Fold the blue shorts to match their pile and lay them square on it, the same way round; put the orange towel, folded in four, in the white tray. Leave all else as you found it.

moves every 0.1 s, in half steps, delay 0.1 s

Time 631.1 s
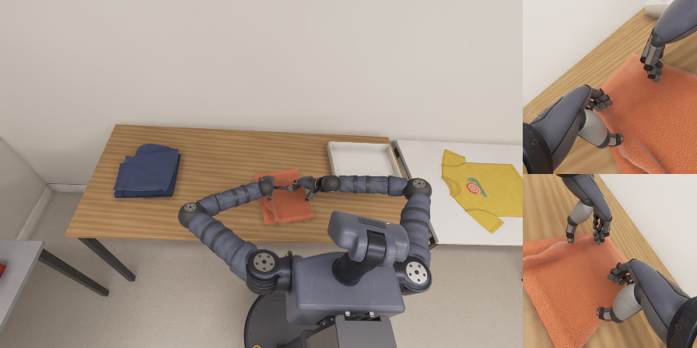C554 R565774429493600496438499579061t515509624i521585625m504585625r487585622l472587609e658702390 L528777431509600501492501400061t515491625i521415626m504415625r488414622l472413609e451721367

R506512538499516504500e491506504 L503502493502500498500
R507510533498514502500e491506504
R504506520e493506504 L502500500
R501502506500504500500 L502500500
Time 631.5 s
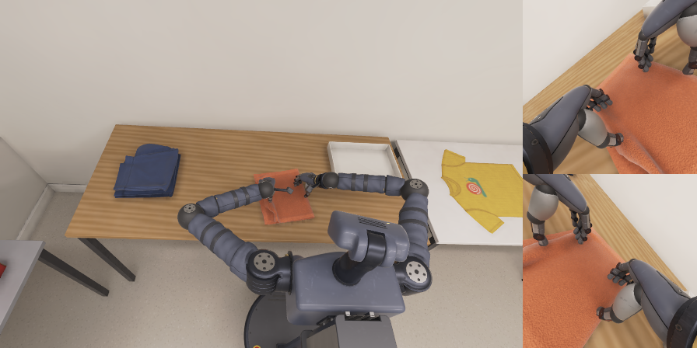C554 R567777437490599496448498585061t515509624i521585625m504585625r487585622l472587609e656704391 L529777430511599501491502400061t515491625i521415626m504415625r488414622l472413609e450721366

hold
hold
hold
R500506502 L500506500
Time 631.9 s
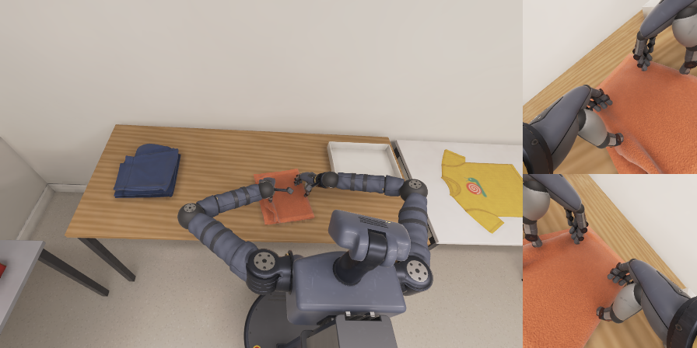C554 R567777438490599496449499586061t515509624i521585625m504585625r487585622l472587609e656704391 L529777430511599501491502400061t515491625i521415626m504415625r488414622l472413609e450721366

R500512500 L500512500
R500518500 L500518500
R500520500 L500520500
R500522500 L502520500
